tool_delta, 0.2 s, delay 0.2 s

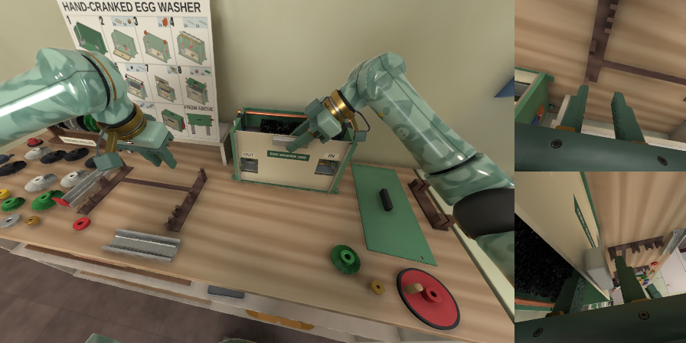R 92 268 378, -63 77 11, -18 0 -98, 37. L -229 282 316, 5 96 27, -98 0 18, 31. Base. Head 11 45. Camera 454, 0 71 71, 100 0 0

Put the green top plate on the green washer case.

R497500465500501500500 L500500500 B500500500
